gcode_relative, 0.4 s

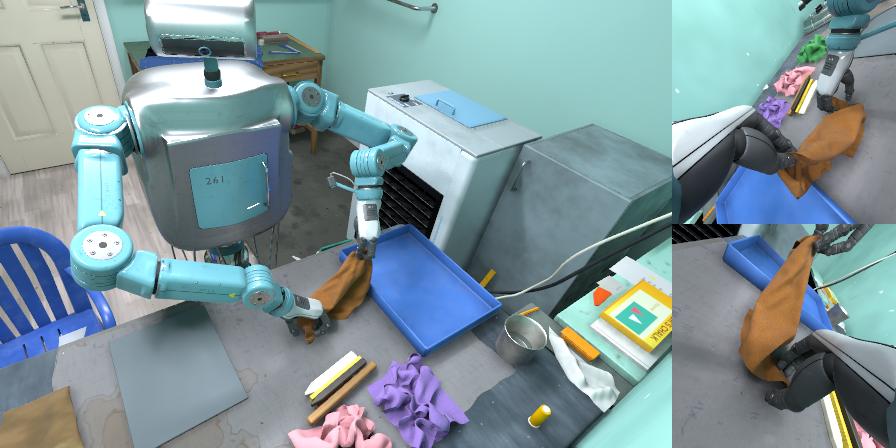R 478 40 16, 3 2 -100, 31 95 3, 34, tips 15 23 124, 21 71 126, 4 72 126. L 427 217 157, -4 1 -100, -94 34 4, 0, tips 13 -42 124, 22 -51 126, 4 -54 124. Base. Camera 945 -253 814, -62 46 -64, 53 84 9

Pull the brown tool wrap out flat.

T1 G91 G1 X0.1 Y-0.1 Z-0.8 A0.0 B0.0 C0.0 S27.2
T1 M100 (thumb) -0.6 4.8 -0.6
T1 M100 (index) 0.0 -4.3 -0.6
T1 M100 (middle) 0.0 -3.6 -0.6
